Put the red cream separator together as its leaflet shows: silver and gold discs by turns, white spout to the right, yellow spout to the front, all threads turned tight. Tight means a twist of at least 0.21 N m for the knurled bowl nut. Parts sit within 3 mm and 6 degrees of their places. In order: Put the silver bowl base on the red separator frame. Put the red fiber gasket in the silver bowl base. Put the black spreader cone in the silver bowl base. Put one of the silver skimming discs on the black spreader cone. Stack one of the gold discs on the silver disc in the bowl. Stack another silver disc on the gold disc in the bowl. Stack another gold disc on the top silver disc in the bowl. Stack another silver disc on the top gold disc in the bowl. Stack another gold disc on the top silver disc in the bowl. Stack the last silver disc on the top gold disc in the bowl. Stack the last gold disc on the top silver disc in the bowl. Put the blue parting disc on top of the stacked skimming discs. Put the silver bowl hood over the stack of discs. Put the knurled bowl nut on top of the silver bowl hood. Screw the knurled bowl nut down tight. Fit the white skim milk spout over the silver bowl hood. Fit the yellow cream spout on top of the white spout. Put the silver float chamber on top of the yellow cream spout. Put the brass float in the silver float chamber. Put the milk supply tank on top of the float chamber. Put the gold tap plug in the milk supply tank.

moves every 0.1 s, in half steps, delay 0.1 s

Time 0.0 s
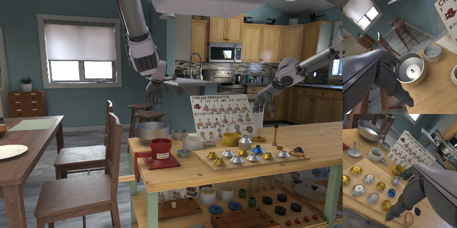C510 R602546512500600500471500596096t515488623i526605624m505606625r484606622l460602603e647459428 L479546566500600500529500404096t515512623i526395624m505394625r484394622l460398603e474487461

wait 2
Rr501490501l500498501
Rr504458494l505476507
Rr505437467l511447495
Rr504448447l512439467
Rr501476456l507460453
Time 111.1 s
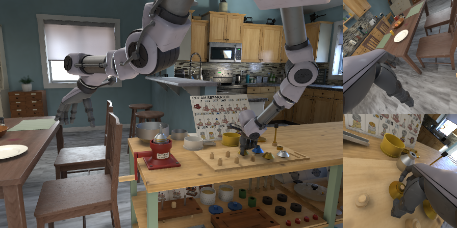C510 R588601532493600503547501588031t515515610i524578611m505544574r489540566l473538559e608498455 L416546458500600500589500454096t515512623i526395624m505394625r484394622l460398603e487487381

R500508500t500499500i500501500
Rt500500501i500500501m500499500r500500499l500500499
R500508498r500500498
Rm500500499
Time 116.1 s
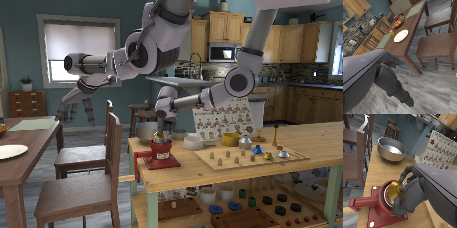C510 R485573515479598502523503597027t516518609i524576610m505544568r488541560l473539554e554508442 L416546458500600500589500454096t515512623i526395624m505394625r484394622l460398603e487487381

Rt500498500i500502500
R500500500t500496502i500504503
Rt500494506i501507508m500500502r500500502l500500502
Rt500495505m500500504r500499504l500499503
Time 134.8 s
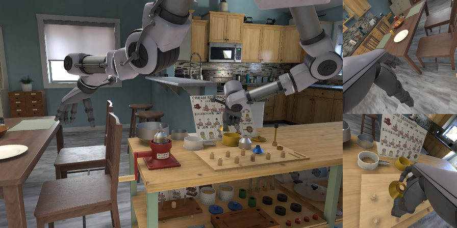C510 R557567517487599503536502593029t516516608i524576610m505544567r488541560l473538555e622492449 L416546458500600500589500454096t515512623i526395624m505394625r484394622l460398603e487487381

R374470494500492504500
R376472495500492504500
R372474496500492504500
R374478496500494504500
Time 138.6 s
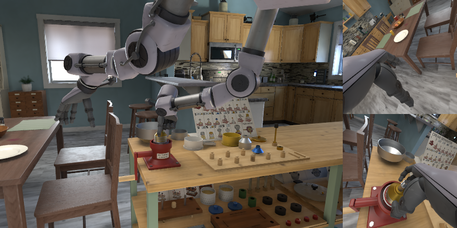C510 R486572514479598502522503597038t515510615i524582617m505544574r489540566l473538559e555508441 L416546458500600500589500454096t515512623i526395624m505394625r484394622l460398603e487487381

R500476500
R500452500
R498424500
R500414500
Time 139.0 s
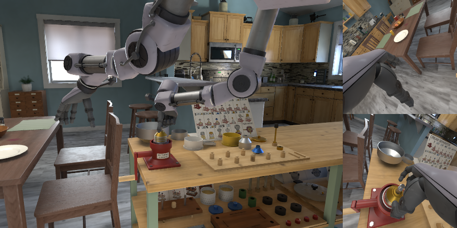C510 R486565514479598502522503597038t515510615i524582617m505544574r489540566l473538559e556508440 L416546458500600500589500454096t515512623i526395624m505394625r484394622l460398603e487487381

R500438500
hold
hold
hold
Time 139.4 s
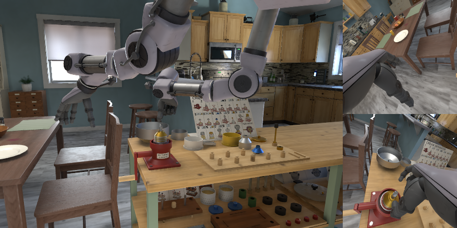C510 R486555514479598502522503597038t515510615i524582617m505544574r489540566l473538559e556508440 L416546458500600500589500454096t515512623i526395624m505394625r484394622l460398603e487487381

R498500500
Rt500498502i500503503m500500504
Rt500492507i501511508m500505523
Rt500484508i501518508m500528544
Rt500483506i502518504m500551545
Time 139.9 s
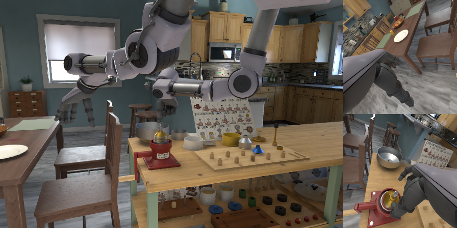C510 R486555514479598502522503597048t515505620i525590623m505545588r489540566l473538559e556508440 L416546458500600500589500454096t515512623i526395624m505394625r484394622l460398603e487487381

Rt500486501m500552527
Ri500505499m500538508
Rm500519500
Rm500508500
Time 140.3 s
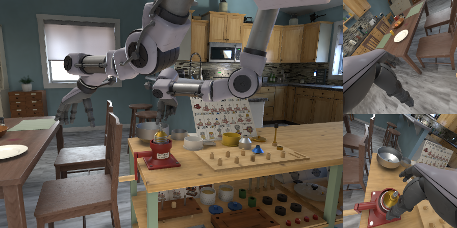C510 R486555514479598502522503597096t515489623i526605624m505601626r489540566l473538559e556508440 L416546458500600500589500454096t515512623i526395624m505394625r484394622l460398603e487487381

hold
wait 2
R521504503500502498500t500505501i500497501m500499500
R546510510t500509502i499492502m500496500
R583520518500504496500t500512501i499489501m500493500
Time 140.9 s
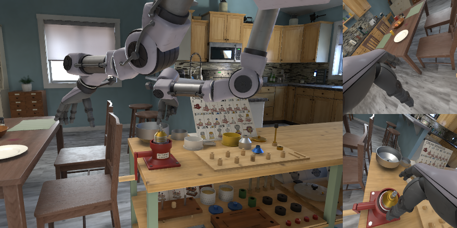C510 R488555515480598502523503597096t515490623i526604625m505606625r489540566l473538559e557508440 L416546458500600500589500454096t515512623i526395624m505394625r484394622l460398603e487487381

R606526523499506494500t500512501i499488501m500490500
R620530525499508494500t500511500i499490500m500489500
R618528525499508494500t500511500i499490500m500489500
R620528525499508494500t500511500i499490500m500489500
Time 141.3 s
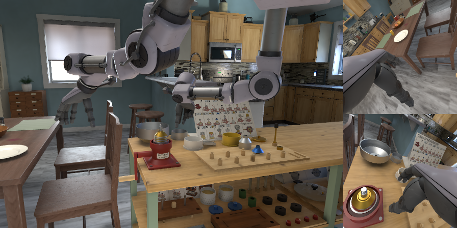C510 R510561519483599502527502596073t515505625i524590626m505594625r489540566l473538559e574509443 L416546458500600500589500454096t515512623i526395624m505394625r484394622l460398603e487487381

R622528525499508494500t500512500i499490500m500489500
R622528525499508494500t500511500i499490500m500489500
R622528525499508492500t500509500i499490500m500489500
R622528527499508492500t500502500i500495500m500489500
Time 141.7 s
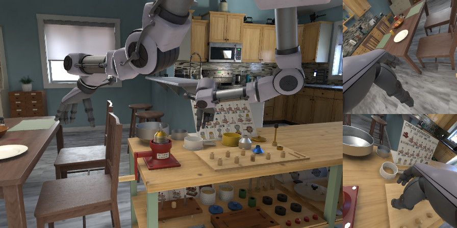C510 R535566524487599503533502594046t515518625i523577626m505580625r489540566l473538559e595505449 L416546458500600500589500454096t515512623i526395624m505394625r484394622l460398603e487487381

R620528525497508494500t500502500i500496500m500495500
R618528525497508494500t500502499i500496499
R620528525499508494500t501512497i499492498m500496498r500500498l500500499
R622528525499508494500t500501500i500499500m500498500r500500501l500500501
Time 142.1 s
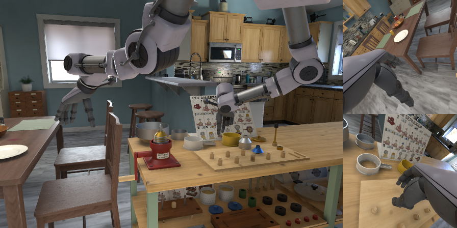C510 R560572529492600502538502592035t515522624i523571625m505573625r489540566l473538559e612496456 L416546458500600500589500454096t515512623i526395624m505394625r484394622l460398603e487487381

R620528525499506494500t500505499i500498500m500496499r500500499l500500499
R622528527499506494500t499495502i500504501m500501501r500500501l500500501
R620528525497508494500
R620530525497508494500t500496501
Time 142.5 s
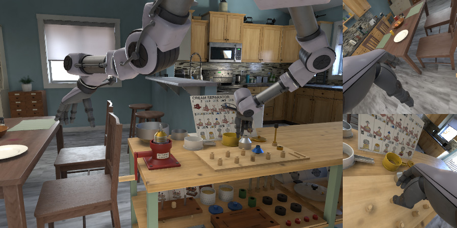C510 R585578534496600501542501591030t515525624i523570625m505570625r489540565l473538559e623486461 L416546458500600500589500454096t515512623i526395624m505394625r484394622l460398603e487487381

R614532524499508494500
R591530519499506494500
R560524513500504496500
R527514507
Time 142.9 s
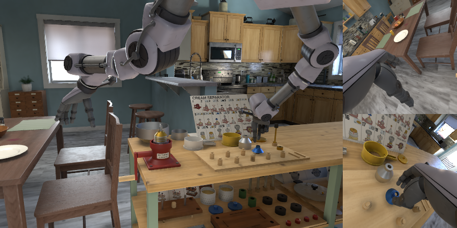C510 R606584539499600500547501588034t515522625i523571626m505571625r489540566l473538560e627482464 L416546458500600500589500454096t515512623i526395624m505394625r484394622l460398603e487487381

hold
R500500500
hold
R500500500
R500510500
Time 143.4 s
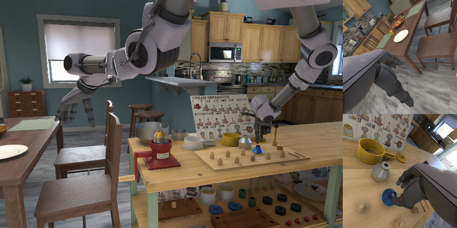C510 R608586539500600500547500588034t515522625i523571626m505571625r489540566l473538560e626483464 L416546458500600500589500454096t515512623i526395624m505394625r484394622l460398603e487487381

R500520498
R500532498
R500536498
R500524500
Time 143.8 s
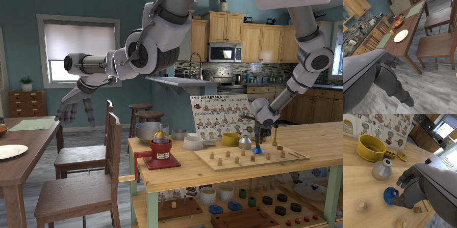C510 R608590539500600500547500588035t515522625i523571626m505571625r489540566l473538560e623486462 L416546458500600500589500454096t515512623i526395624m505394625r484394622l460398603e487487381

R500510500
hold
Rt500503500i500498500m500498500
Rt500506500i499494500m500495500
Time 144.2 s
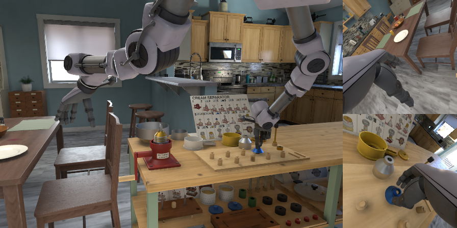C510 R608593539500600500547500588034t515522625i523571626m505571625r489540566l473538560e620489462 L416546458500600500589500454096t515512623i526395624m505394625r484394622l460398603e487487381

Rt500506500m500495500
Rt500506500i499494500m500495500
Rt500505500i499494500m500495500
Rt500505500i499494500m500495500
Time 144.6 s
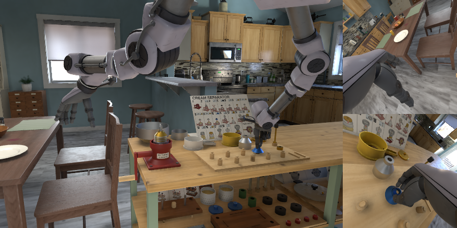C510 R608593539500600500547500588021t515529625i522565626m505566625r489540566l473538560e620489462 L416546458500600500589500454096t515512623i526395624m505394625r484394622l460398603e487487381

Rt500505500i499494500m500495500
Rt500500499i500498500m500495500
Rt500502499i500497499m500499499
Rt500507498i500496498m500498499l500500499
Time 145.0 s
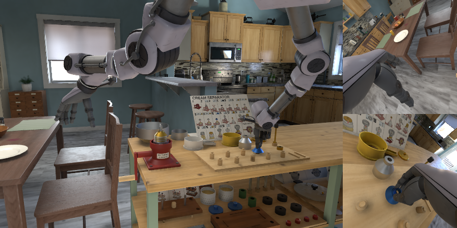C510 R608592539500600500547500588016t515530625i522561626m505561626r489540566l473538560e620489462 L416546458500600500589500454096t515512623i526395624m505394625r484394622l460398603e487487381

Rt501512497i500494498m500498498r500500497l500500497
Rt501513497m500496499
Ri499494498m500496498r500500497
Ri499493498m500495498r500500497l500500498
